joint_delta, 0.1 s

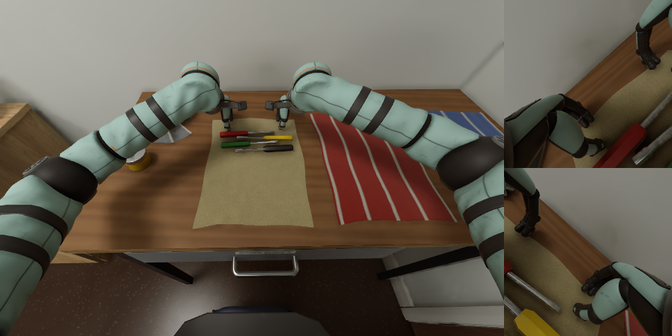R joints 84 43 -59 86 74 -83 87, 664 -87 131, 0 12 -99, 100 0 0, 22, tips 13 24 104, 18 57 105, 4 60 104. L joints 77 35 -46 84 68 -94 86, 663 67 132, 1 -12 -99, -100 0 -1, 29, tips 12 -19 105, 18 -60 105, 4 -60 105. Torso joints 147. Base. Head 0 39. Camera 210 0 525, 59 0 -81, 0 -100 0

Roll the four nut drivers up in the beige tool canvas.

R497501500504502500502482t501513497i499492498m500495500 L499501500503502498503489t501489498i500505499m500502500 B500500500
